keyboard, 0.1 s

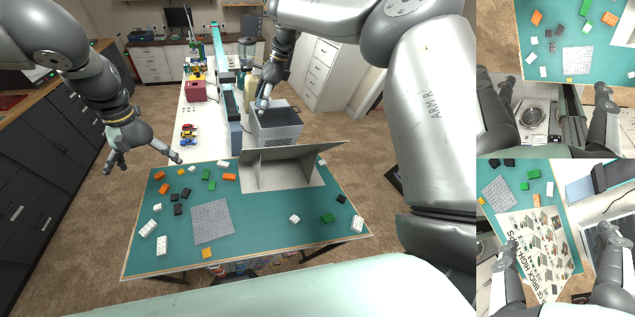R 92 331 571, -24 97 -6, 12 9 99, 126, tips 0 -75 145, 23 74 147, 0 74 147, -23 74 147. L -246 347 281, 0 100 0, 99 0 15, 126, tips 0 76 145, 23 -101 130, 0 -74 147, -23 -101 130. Base. Camera 697, 0 76 65, 100 0 0

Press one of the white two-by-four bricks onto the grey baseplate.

L> a2 f7 s4 thumb 0 -3 0 middle 0 3 0
